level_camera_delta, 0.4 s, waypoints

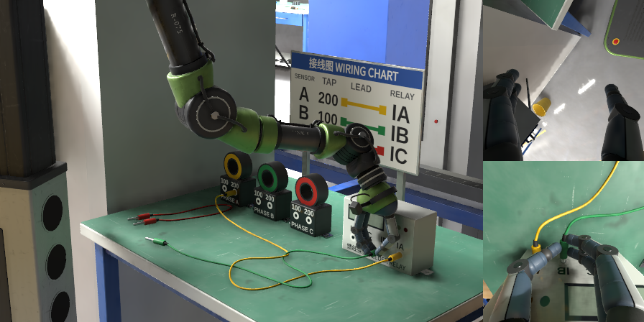R 288 633 1463, 0 100 0, -74 0 67, 6, tips 0 -11 143, 12 12 146, -12 11 146. L -533 544 1682, 12 92 38, -29 40 -87, 126, tips 0 75 145, 12 -74 147, -12 -74 147. Base. Camera 681, 0 28 96, 100 0 0

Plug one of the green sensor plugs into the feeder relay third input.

R517499513501500499494t500522488i500482491m500479490 L500500500500500500500
